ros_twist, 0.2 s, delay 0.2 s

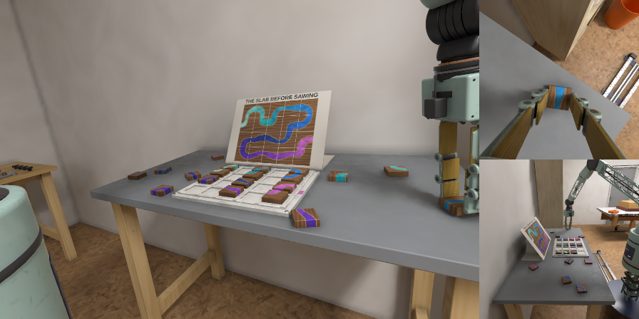R 638 -622 859, 4 -8 -100, -89 -45 0, 50. Base. Camera 20 -489 1102, 82 52 -25, 51 -86 -11

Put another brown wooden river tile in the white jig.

twist: {linear: {x: 0.035, y: 0.137, z: 0.086}, angular: {x: -0.01, y: -0.03, z: -0.15}}
gripper: {position: 0.041}
cmd_vel: {linear: {x: 0.000, y: 0.000}, angular: {z: 0.00}}
